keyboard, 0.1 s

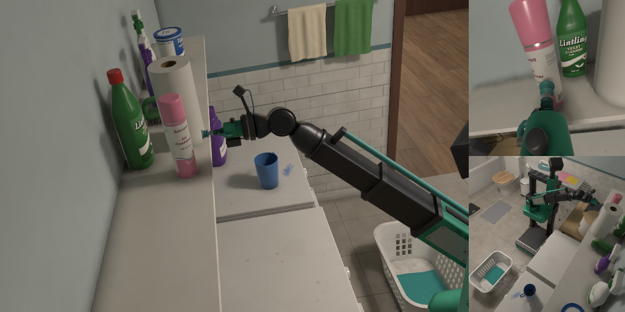R -160 548 933, -100 0 -8, -8 0 100, 40. Camera 2101, -8 55 83, 99 15 0

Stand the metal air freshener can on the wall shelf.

> d19 w1
